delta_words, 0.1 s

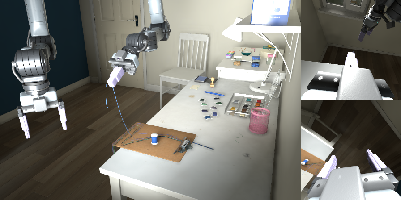R -331 371 677, 0 100 0, -91 0 -41, 94. L -143 282 833, -41 50 -76, -88 0 47, 0. Base. Camera 611, -1 39 92, 100 4 0

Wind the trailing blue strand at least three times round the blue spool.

R right 0 tipaway 0 L right 40 up 2 near 35 tipaway 0 B500500500
